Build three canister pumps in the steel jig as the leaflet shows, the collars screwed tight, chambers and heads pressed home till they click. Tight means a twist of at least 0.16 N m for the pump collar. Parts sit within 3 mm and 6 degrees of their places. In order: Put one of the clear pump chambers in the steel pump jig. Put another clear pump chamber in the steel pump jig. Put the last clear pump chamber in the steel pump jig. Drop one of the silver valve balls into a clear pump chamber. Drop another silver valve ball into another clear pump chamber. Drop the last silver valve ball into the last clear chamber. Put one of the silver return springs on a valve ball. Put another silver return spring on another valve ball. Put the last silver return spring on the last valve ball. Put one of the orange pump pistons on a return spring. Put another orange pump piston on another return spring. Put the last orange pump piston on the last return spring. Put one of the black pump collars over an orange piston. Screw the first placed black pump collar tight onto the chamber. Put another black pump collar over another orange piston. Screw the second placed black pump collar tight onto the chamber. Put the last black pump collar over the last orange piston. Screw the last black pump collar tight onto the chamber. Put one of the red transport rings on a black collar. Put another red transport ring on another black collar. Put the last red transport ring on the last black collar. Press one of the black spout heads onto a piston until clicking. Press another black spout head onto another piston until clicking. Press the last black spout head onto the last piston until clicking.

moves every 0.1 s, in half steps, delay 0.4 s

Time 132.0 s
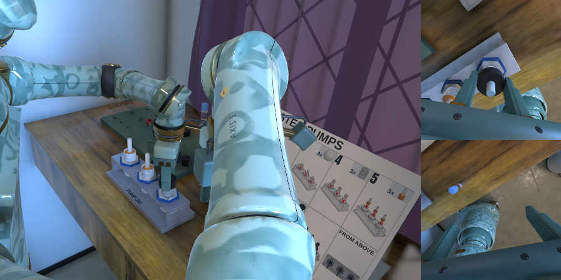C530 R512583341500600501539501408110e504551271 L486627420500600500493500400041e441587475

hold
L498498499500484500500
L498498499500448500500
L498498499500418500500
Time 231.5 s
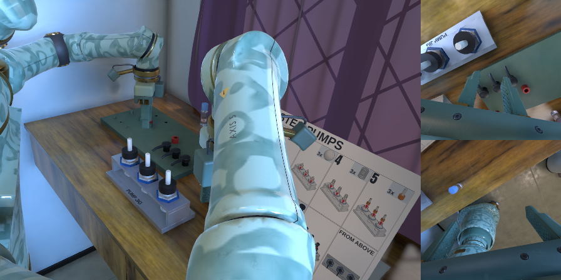C530 R512583341500600501539501408110e504551271 L466615470500600499490501600035e400575495

L525520549500420500500
L526520547502420501500
L524522545502420501500
L522520540502422499500
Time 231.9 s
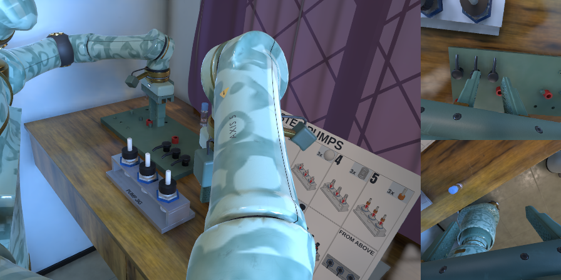C530 R512583341500600501539501408110e504551271 L472619481500600499438501578035e401575495

L519518535501422498500
L516514530501422498500
L514516525500422500500
L518530530500440500500
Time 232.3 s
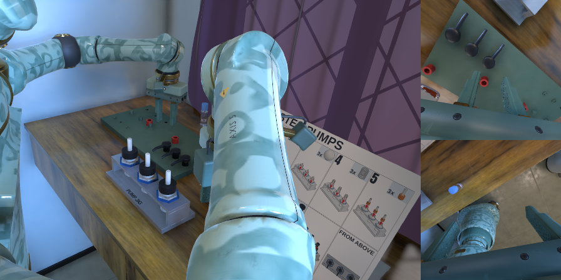C530 R512583341500600501539501408110e504551271 L477623490499600499405500531035e405575494

L523548542500466500500
L518556532500486500500
L506554514
L499534502502500499500
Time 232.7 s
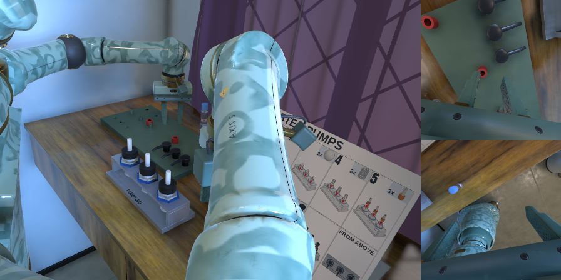C530 R512583341500600501539500408110e504551271 L481627496500600499403500476035e408575494

hold
hold
hold
L498506499
